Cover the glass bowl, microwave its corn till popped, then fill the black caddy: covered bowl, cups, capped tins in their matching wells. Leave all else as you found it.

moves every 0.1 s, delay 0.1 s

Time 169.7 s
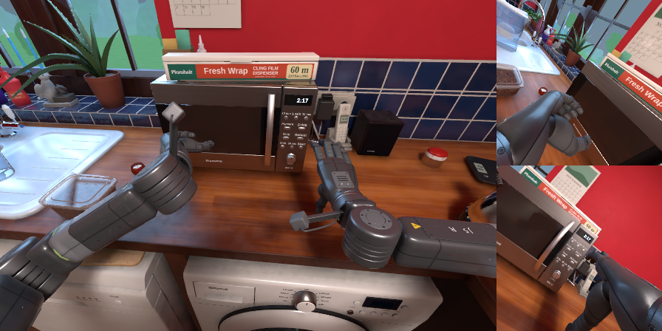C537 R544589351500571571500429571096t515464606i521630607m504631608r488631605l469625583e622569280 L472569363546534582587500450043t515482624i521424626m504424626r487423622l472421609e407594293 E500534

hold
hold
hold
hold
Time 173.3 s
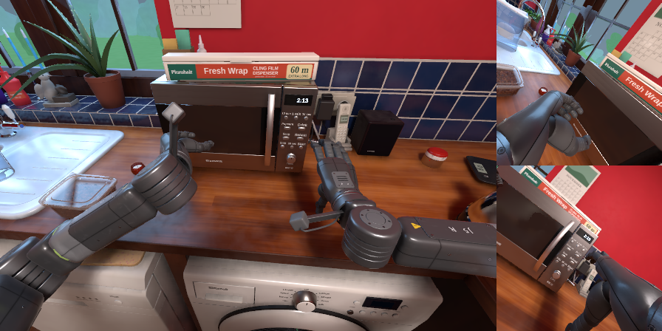C537 R544589351500571571500429571096t515464606i521630607m504631608r488631605l469625583e622569280 L472569363546534582587500450043t515482624i521424626m504424626r487423622l472421609e407594293 E500534

hold
hold
hold
hold
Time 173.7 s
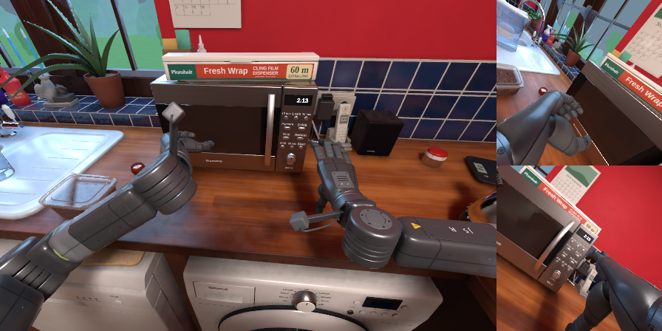C537 R544589351500571571500429571096t515464606i521630607m504631608r488631605l469625583e622569280 L472569363546534582587500450043t515482624i521424626m504424626r487423622l472421609e407594293 E500534

hold
hold
hold
hold
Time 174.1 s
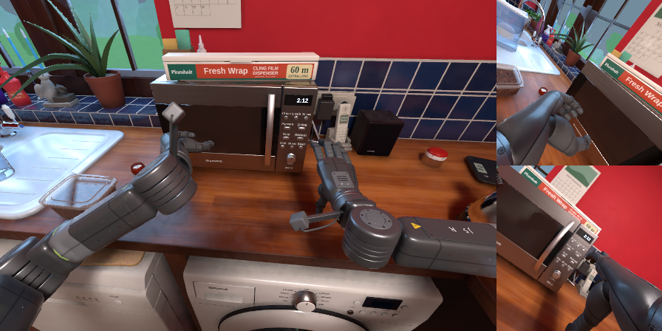C537 R544589351500571571500429571096t515464606i521630607m504631608r488631605l469625583e622569280 L472569363546534582587500450043t515482624i521424626m504424626r487423622l472421609e407594293 E500534

hold
hold
hold
hold
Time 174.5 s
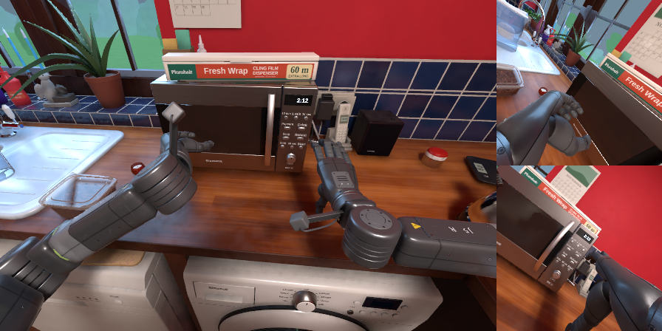C537 R544589351500571571500429571096t515464606i521630607m504631608r488631605l469625583e622569280 L472569363546534582587500450043t515482624i521424626m504424626r487423622l472421609e407594293 E500534

hold
hold
hold
hold
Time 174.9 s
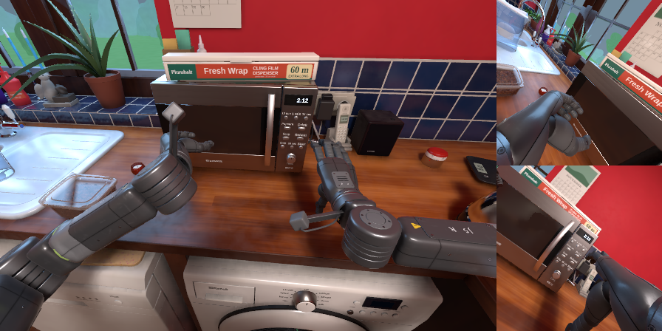C537 R544589351500571571500429571096t515464606i521630607m504631608r488631605l469625583e622569280 L472569363546534582587500450043t515482624i521424626m504424626r487423622l472421609e407594293 E500534

hold
hold
hold
hold
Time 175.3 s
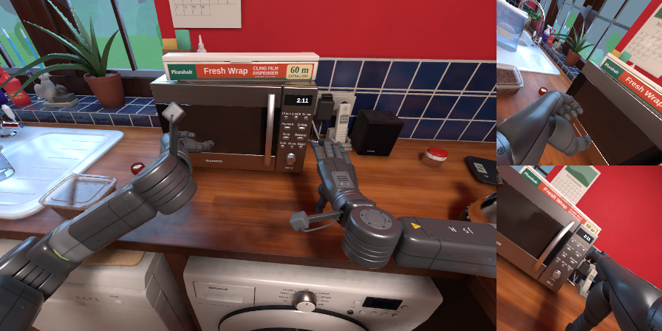C537 R544589351500571571500429571096t515464606i521630607m504631608r488631605l469625583e622569280 L472569363546534582587500450043t515482624i521424626m504424626r487423622l472421609e407594293 E500534

hold
hold
hold
hold
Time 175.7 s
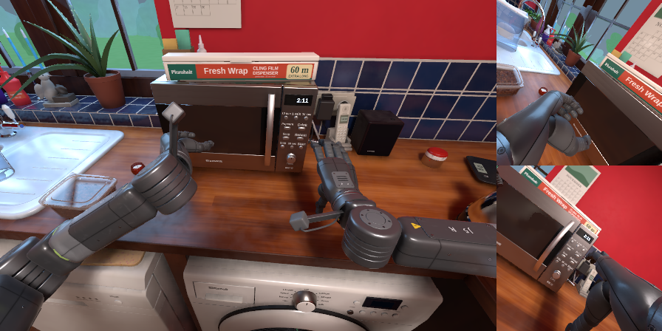C537 R544589351500571571500429571096t515464606i521630607m504631608r488631605l469625583e622569280 L472569363546534582587500450043t515482624i521424626m504424626r487423622l472421609e407594293 E500534

hold
hold
hold
hold
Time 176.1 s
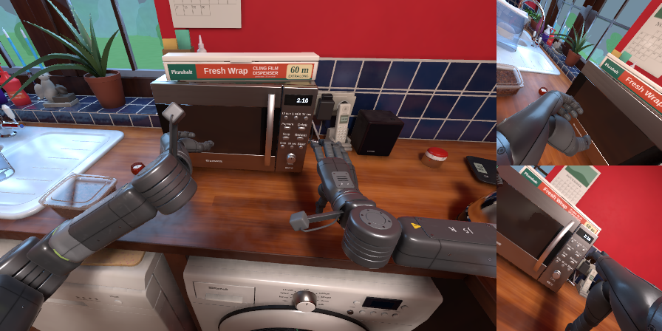C537 R544589351500571571500429571096t515464606i521630607m504631608r488631605l469625583e622569280 L472569363546534582587500450043t515482624i521424626m504424626r487423622l472421609e407594293 E500534

hold
hold
hold
hold
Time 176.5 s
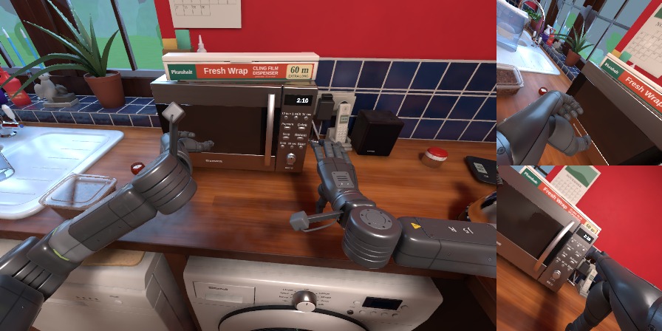C537 R544589351500571571500429571096t515464606i521630607m504631608r488631605l469625583e622569280 L472569363546534582587500450043t515482624i521424626m504424626r487423622l472421609e407594293 E500534

hold
hold
hold
hold
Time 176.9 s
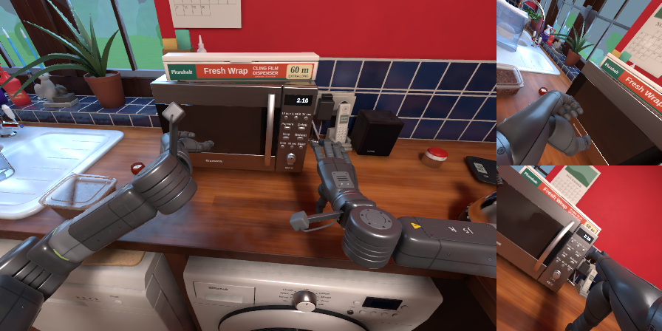C537 R544589351500571571500429571096t515464606i521630607m504631608r488631605l469625583e622569280 L472569363546534582587500450043t515482624i521424626m504424626r487423622l472421609e407594293 E500534

hold
hold
hold
hold
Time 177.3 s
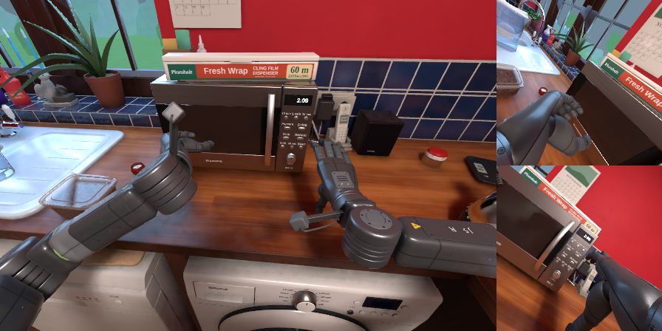C537 R544589351500571571500429571096t515464606i521630607m504631608r488631605l469625583e622569280 L472569363546534582587500450043t515482624i521424626m504424626r487423622l472421609e407594293 E500534

hold
hold
hold
hold
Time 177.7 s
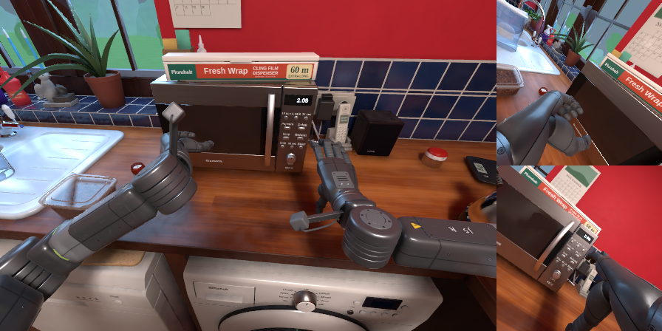C537 R544589351500571571500429571096t515464606i521630607m504631608r488631605l469625583e622569280 L472569363546534582587500450043t515482624i521424626m504424626r487423622l472421609e407594293 E500534

hold
hold
hold
hold
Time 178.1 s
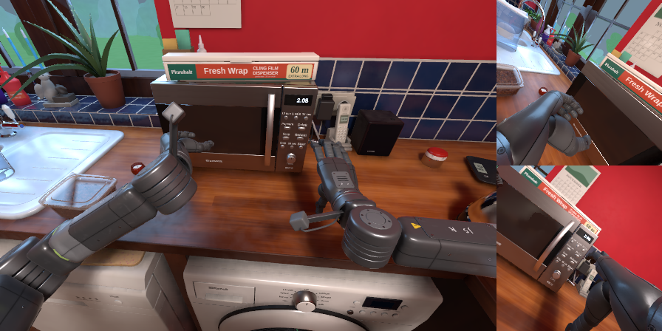C537 R544589351500571571500429571096t515464606i521630607m504631608r488631605l469625583e622569280 L472569363546534582587500450043t515482624i521424626m504424626r487423622l472421609e407594293 E500534

hold
hold
hold
hold
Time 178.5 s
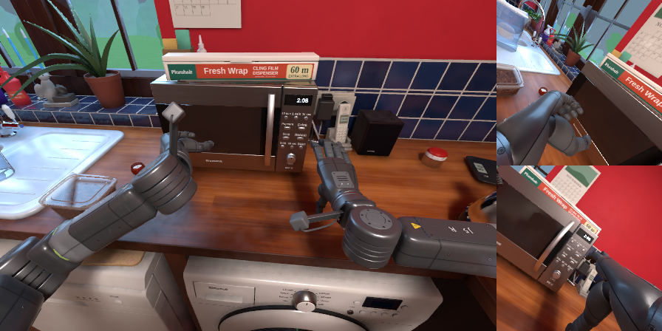C537 R544589351500571571500429571096t515464606i521630607m504631608r488631605l469625583e622569280 L472569363546534582587500450043t515482624i521424626m504424626r487423622l472421609e407594293 E500534

hold
hold
hold
hold
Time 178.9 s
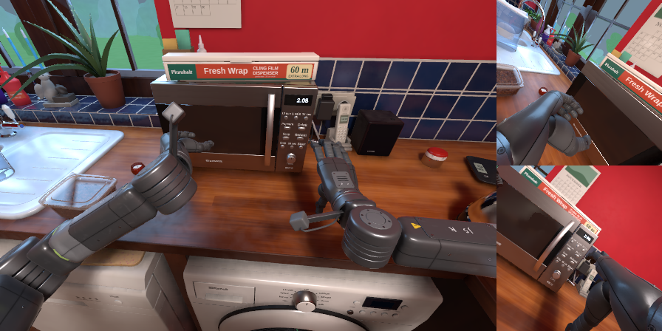C537 R544589351500571571500429571096t515464606i521630607m504631608r488631605l469625583e622569280 L472569363546534582587500450043t515482624i521424626m504424626r487423622l472421609e407594293 E500534

hold
hold
hold
hold
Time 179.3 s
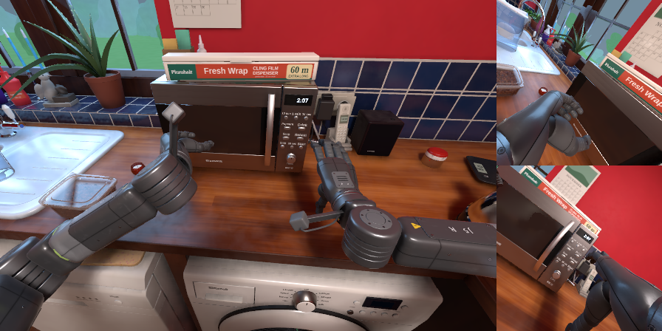C537 R544589351500571571500429571096t515464606i521630607m504631608r488631605l469625583e622569280 L472569363546534582587500450043t515482624i521424626m504424626r487423622l472421609e407594293 E500534

hold
hold
hold
hold
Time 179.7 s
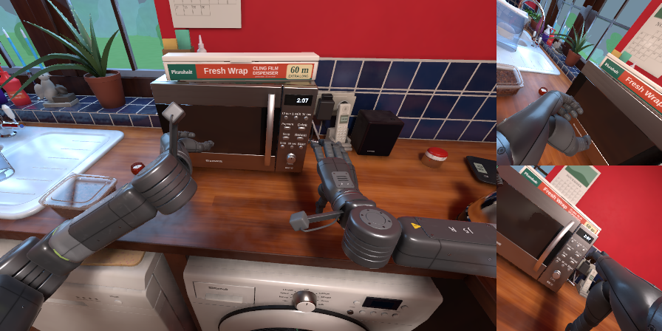C537 R544589351500571571500429571096t515464606i521630607m504631608r488631605l469625583e622569280 L472569363546534582587500450043t515482624i521424626m504424626r487423622l472421609e407594293 E500534

hold
hold
hold
hold
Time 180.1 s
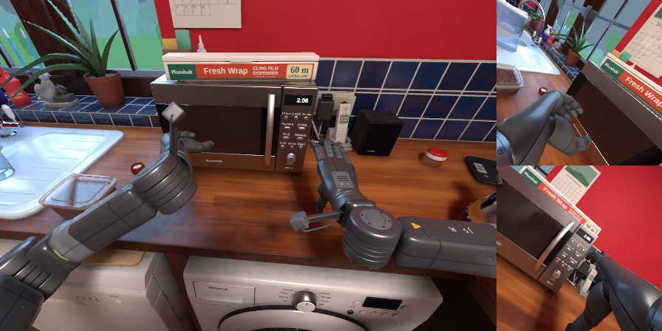C537 R544589351500571571500429571096t515464606i521630607m504631608r488631605l469625583e622569280 L472569363546534582587500450043t515482624i521424626m504424626r487423622l472421609e407594293 E500534

hold
hold
hold
hold
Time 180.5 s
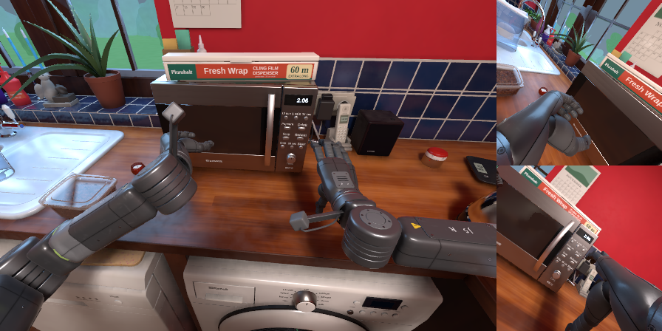C537 R544589351500571571500429571096t515464606i521630607m504631608r488631605l469625583e622569280 L472569363546534582587500450043t515482624i521424626m504424626r487423622l472421609e407594293 E500534

hold
hold
hold
hold
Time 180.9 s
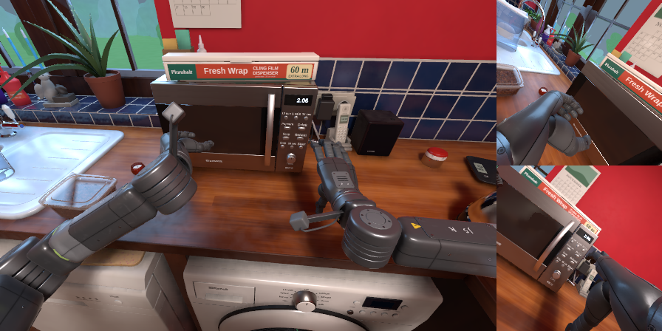C537 R544589351500571571500429571096t515464606i521630607m504631608r488631605l469625583e622569280 L472569363546534582587500450043t515482624i521424626m504424626r487423622l472421609e407594293 E500534

hold
hold
hold
hold
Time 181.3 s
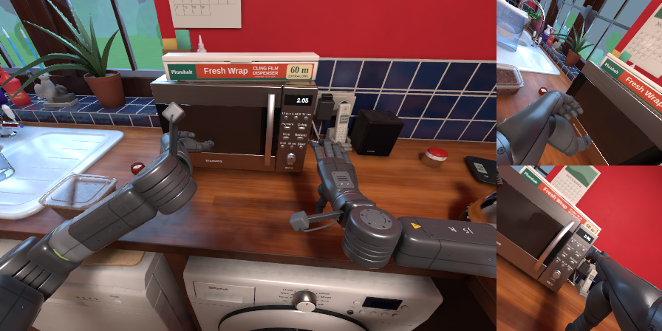C537 R544589351500571571500429571096t515464606i521630607m504631608r488631605l469625583e622569280 L472569363546534582587500450043t515482624i521424626m504424626r487423622l472421609e407594293 E500534

hold
hold
hold
hold
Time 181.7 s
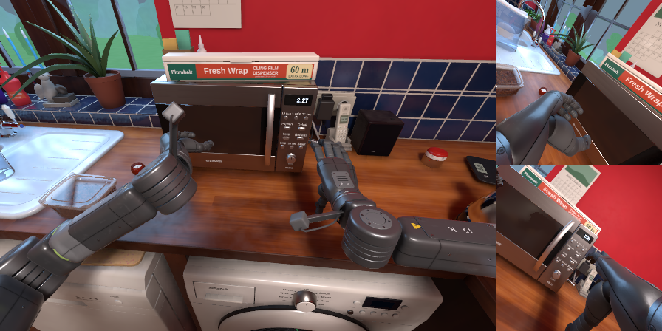C537 R544589351500571571500429571096t515464606i521630607m504631608r488631605l469625583e622569280 L472569363546534582587500450043t515482624i521424626m504424626r487423622l472421609e407594293 E500534

hold
hold
hold
hold
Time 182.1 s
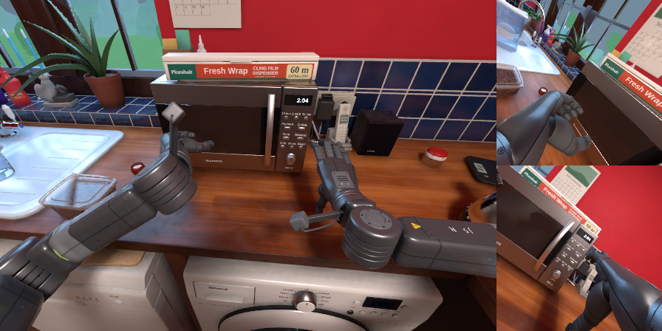C537 R544589351500571571500429571096t515464606i521630607m504631608r488631605l469625583e622569280 L472569363546534582587500450043t515482624i521424626m504424626r487423622l472421609e407594293 E500534

hold
hold
hold
hold
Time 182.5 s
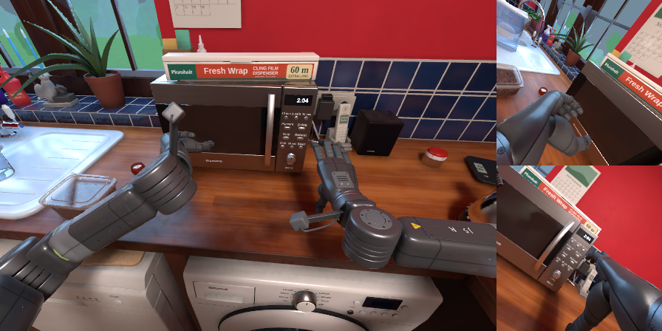C537 R544589351500571571500429571096t515464606i521630607m504631608r488631605l469625583e622569280 L472569363546534582587500450043t515482624i521424626m504424626r487423622l472421609e407594293 E500534

hold
hold
hold
hold
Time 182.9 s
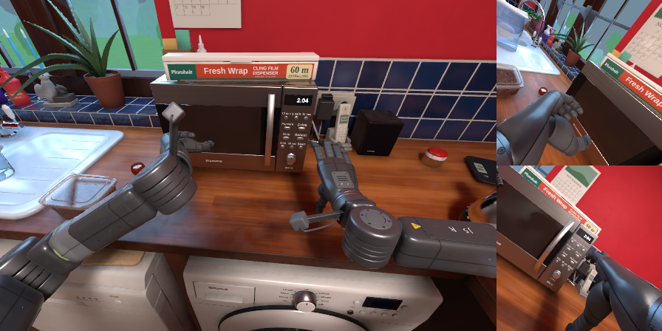C537 R544589351500571571500429571096t515464606i521630607m504631608r488631605l469625583e622569280 L472569363546534582587500450043t515482624i521424626m504424626r487423622l472421609e407594293 E500534

hold
hold
hold
hold
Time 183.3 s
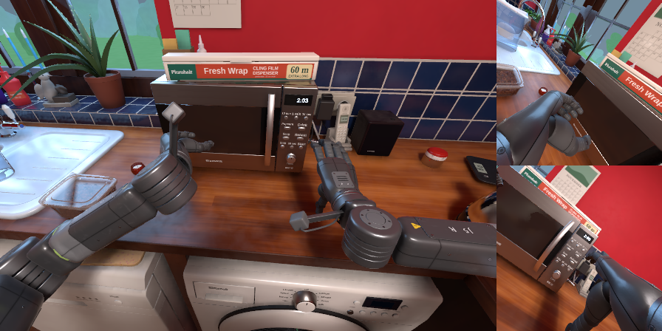C537 R544589351500571571500429571096t515464606i521630607m504631608r488631605l469625583e622569280 L472569363546534582587500450043t515482624i521424626m504424626r487423622l472421609e407594293 E500534

hold
hold
hold
hold
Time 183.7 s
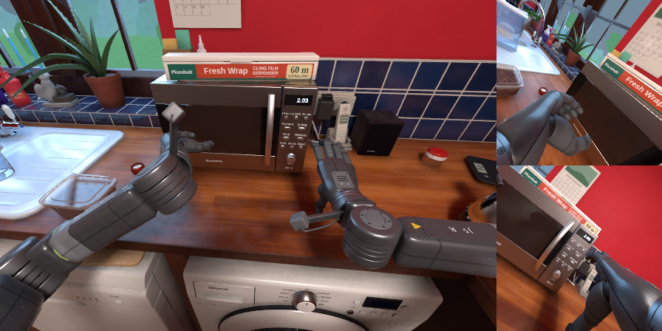C537 R544589351500571571500429571096t515464606i521630607m504631608r488631605l469625583e622569280 L472569363546534582587500450043t515482624i521424626m504424626r487423622l472421609e407594293 E500534

hold
hold
hold
hold
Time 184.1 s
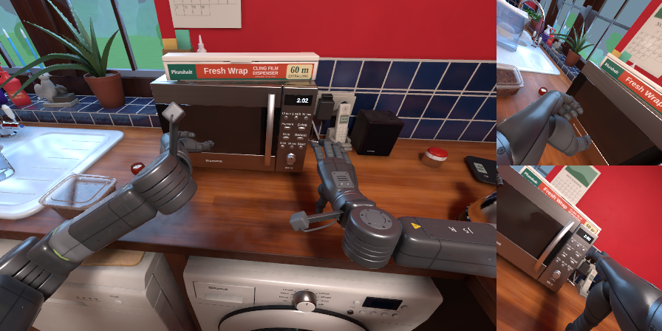C537 R544589351500571571500429571096t515464606i521630607m504631608r488631605l469625583e622569280 L472569363546534582587500450043t515482624i521424626m504424626r487423622l472421609e407594293 E500534

hold
hold
hold
hold
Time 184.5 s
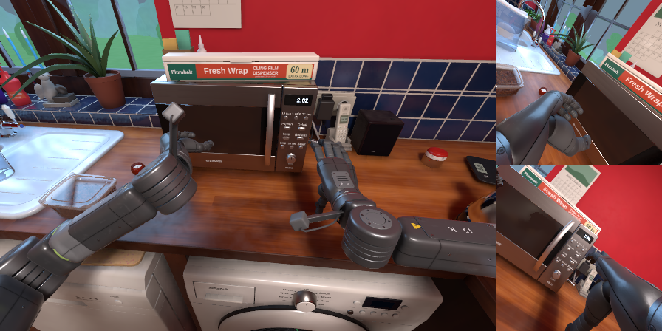C537 R544589351500571571500429571096t515464606i521630607m504631608r488631605l469625583e622569280 L472569363546534582587500450043t515482624i521424626m504424626r487423622l472421609e407594293 E500534

hold
hold
hold
hold
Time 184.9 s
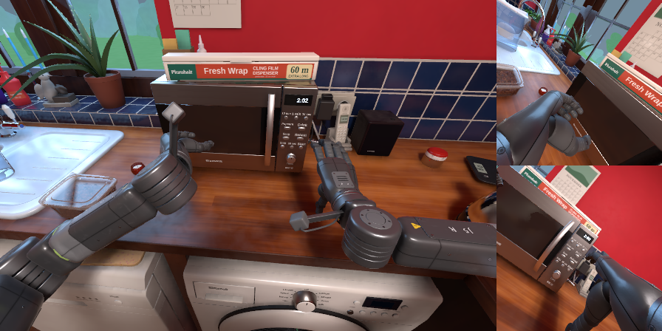C537 R544589351500571571500429571096t515464606i521630607m504631608r488631605l469625583e622569280 L472569363546534582587500450043t515482624i521424626m504424626r487423622l472421609e407594293 E500534

hold
hold
hold
hold
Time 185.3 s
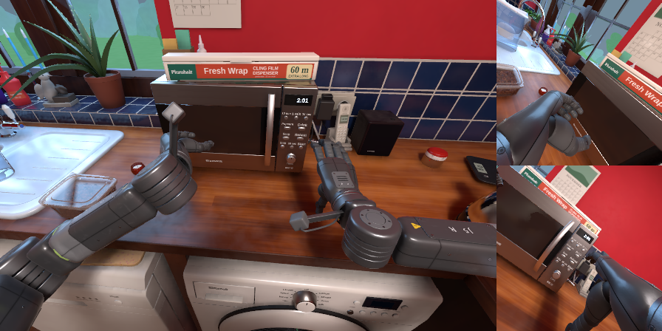C537 R544589351500571571500429571096t515464606i521630607m504631608r488631605l469625583e622569280 L472569363546534582587500450043t515482624i521424626m504424626r487423622l472421609e407594293 E500534

hold
hold
hold
hold
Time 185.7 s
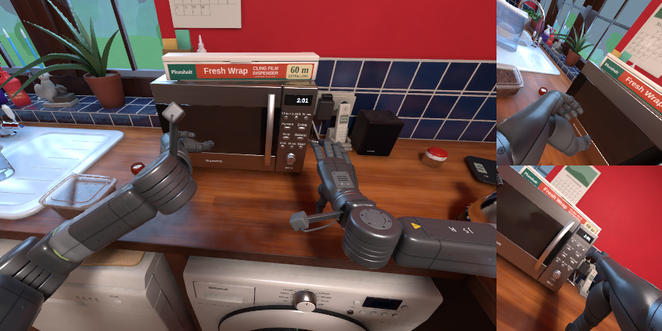C537 R544589351500571571500429571096t515464606i521630607m504631608r488631605l469625583e622569280 L472569363546534582587500450043t515482624i521424626m504424626r487423622l472421609e407594293 E500534

hold
hold
hold
hold
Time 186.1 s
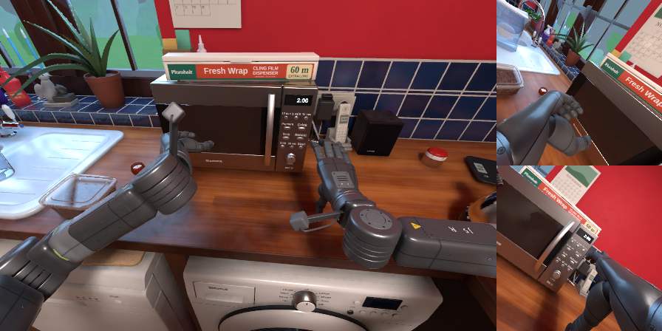C537 R544589351500571571500429571096t515464606i521630607m504631608r488631605l469625583e622569280 L472569363546534582587500450043t515482624i521424626m504424626r487423622l472421609e407594293 E500534

hold
hold
hold
hold
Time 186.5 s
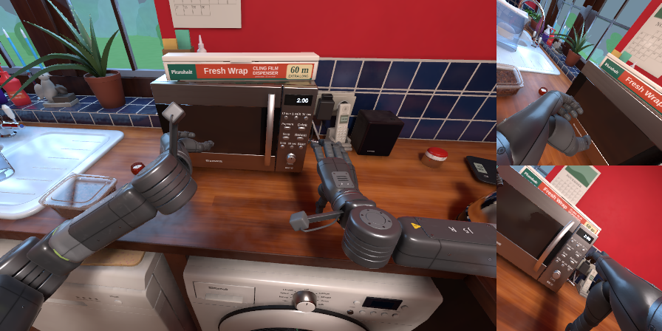C537 R544589351500571571500429571096t515464606i521630607m504631608r488631605l469625583e622569280 L472569363546534582587500450043t515482624i521424626m504424626r487423622l472421609e407594293 E500534

hold
hold
hold
hold
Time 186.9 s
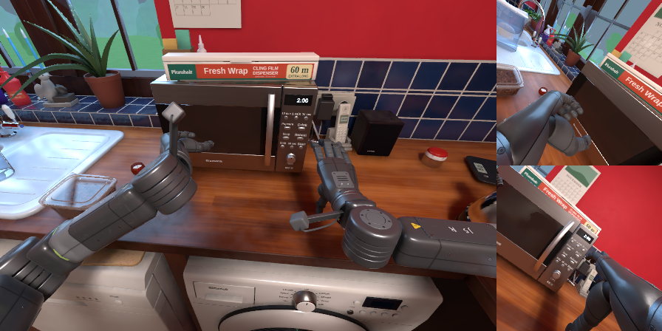C537 R544589351500571571500429571096t515464606i521630607m504631608r488631605l469625583e622569280 L472569363546534582587500450043t515482624i521424626m504424626r487423622l472421609e407594293 E500534

hold
hold
hold
hold
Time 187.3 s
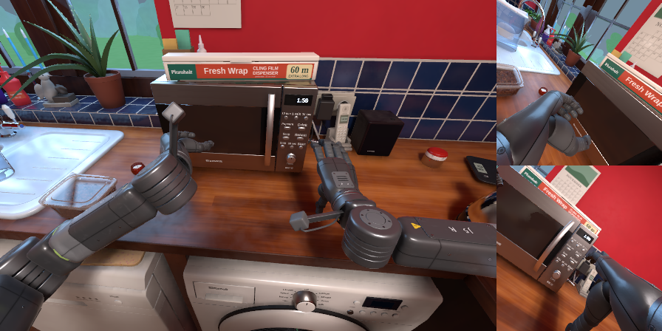C537 R544589351500571571500429571096t515464606i521630607m504631608r488631605l469625583e622569280 L472569363546534582587500450043t515482624i521424626m504424626r487423622l472421609e407594293 E500534

hold
hold
hold
hold
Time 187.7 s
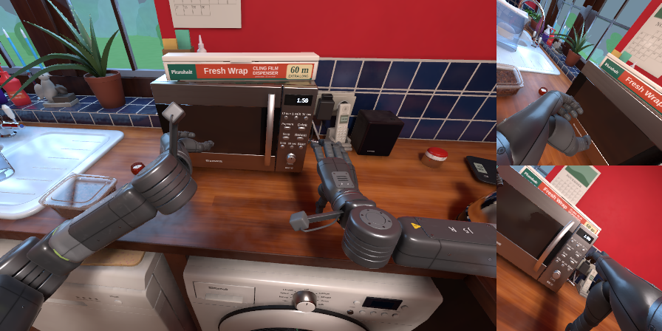C537 R544589351500571571500429571096t515464606i521630607m504631608r488631605l469625583e622569280 L472569363546534582587500450043t515482624i521424626m504424626r487423622l472421609e407594293 E500534

hold
hold
hold
hold
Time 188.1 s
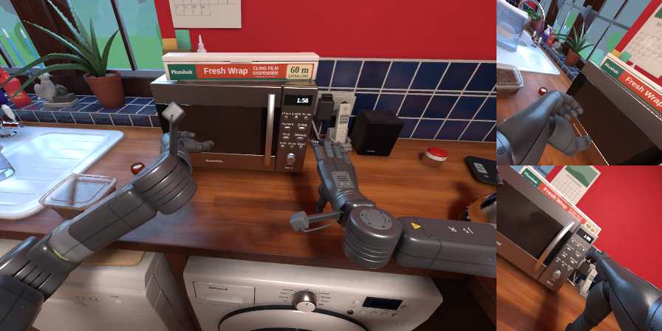C537 R544589351500571571500429571096t515464606i521630607m504631608r488631605l469625583e622569280 L472569363546534582587500450043t515482624i521424626m504424626r487423622l472421609e407594293 E500534

hold
hold
hold
hold
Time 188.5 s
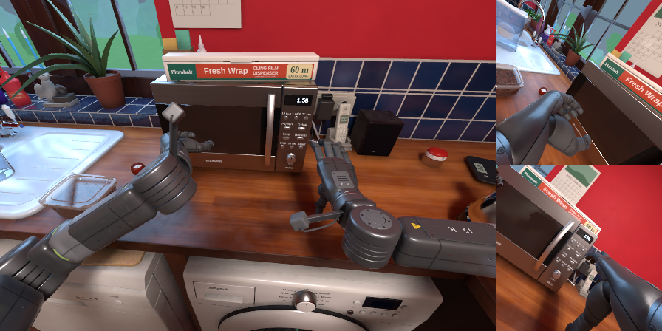C537 R544589351500571571500429571096t515464606i521630607m504631608r488631605l469625583e622569280 L472569363546534582587500450043t515482624i521424626m504424626r487423622l472421609e407594293 E500534

hold
hold
hold
hold
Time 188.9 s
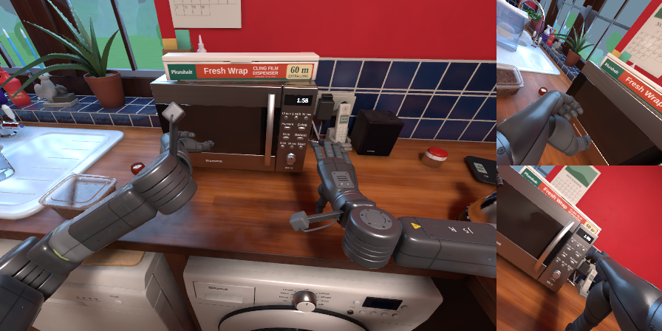C537 R544589351500571571500429571096t515464606i521630607m504631608r488631605l469625583e622569280 L472569363546534582587500450043t515482624i521424626m504424626r487423622l472421609e407594293 E500534

hold
hold
hold
hold
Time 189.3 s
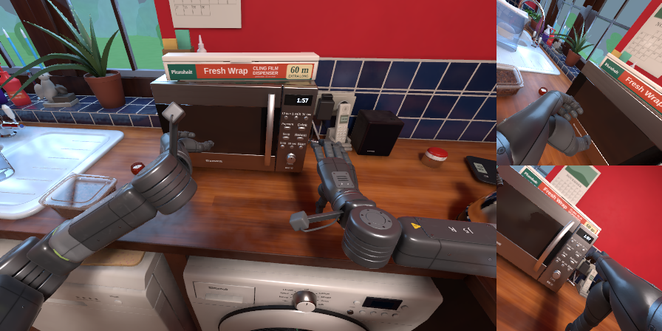C537 R544589351500571571500429571096t515464606i521630607m504631608r488631605l469625583e622569280 L472569363546534582587500450043t515482624i521424626m504424626r487423622l472421609e407594293 E500534

hold
hold
hold
hold
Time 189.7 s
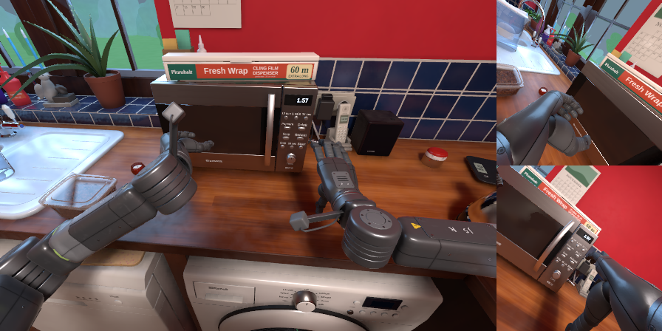C537 R544589351500571571500429571096t515464606i521630607m504631608r488631605l469625583e622569280 L472569363546534582587500450043t515482624i521424626m504424626r487423622l472421609e407594293 E500534

hold
hold
hold
hold
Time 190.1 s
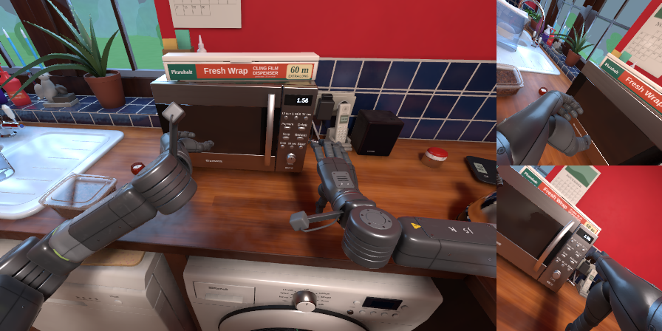C537 R544589351500571571500429571096t515464606i521630607m504631608r488631605l469625583e622569280 L472569363546534582587500450043t515482624i521424626m504424626r487423622l472421609e407594293 E500534

hold
hold
hold
hold
